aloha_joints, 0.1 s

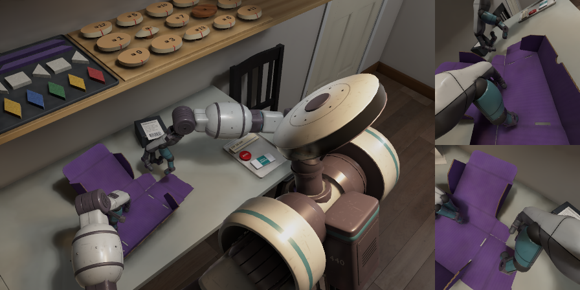R joints 74 38 -63 99 60 -69 46, 697 -50 868, -33 23 -92, 93 26 -27, 35, tips 23 20 140, 23 97 141, 9 55 93. L joints 44 39 -28 104 65 -72 -33, 649 181 822, 1 0 -100, -45 89 -1, 51, tips 22 -9 153, 21 -106 155, 9 -54 93. Torso joints 492. Base. Camera -151 662 2087, 45 -56 -69, -73 -67 7
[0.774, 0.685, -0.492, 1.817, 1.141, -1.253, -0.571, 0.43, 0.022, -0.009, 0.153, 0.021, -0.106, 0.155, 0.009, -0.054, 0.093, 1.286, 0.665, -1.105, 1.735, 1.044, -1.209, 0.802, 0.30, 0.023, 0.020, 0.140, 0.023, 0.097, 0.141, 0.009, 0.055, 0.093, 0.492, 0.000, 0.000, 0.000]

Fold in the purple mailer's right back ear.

[0.759, 0.682, -0.493, 1.795, 1.146, -1.231, -0.605, 0.31, 0.021, -0.012, 0.153, 0.023, -0.098, 0.155, 0.009, -0.054, 0.093, 1.322, 0.623, -1.149, 1.649, 0.983, -1.284, 0.895, 0.30, 0.024, 0.020, 0.140, 0.023, 0.097, 0.141, 0.009, 0.055, 0.093, 0.491, 0.000, 0.000, 0.000]
